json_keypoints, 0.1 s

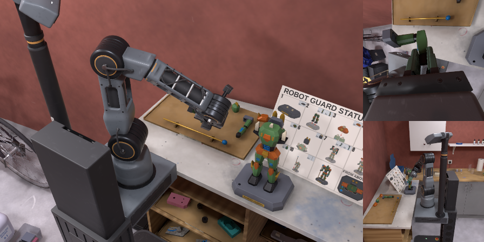R 267 -184 266, 49 45 -75, 30 -89 -34, 18. Base. Camera -615 -714 1121, 62 45 -64, 56 -83 -4
{"arm": {"points": [208.6, -238.4, 355.9, 261.3, -167.5, 272.5, 272.8, -201.2, 259.7]}, "base": [0.0, 0.0, 0.000]}

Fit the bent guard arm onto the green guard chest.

{"arm": {"points": [191.8, -268.1, 354.4, 259.3, -199.9, 281.0, 263.1, -224.3, 267.3]}, "base": [0.1, 0.0, 0.000]}
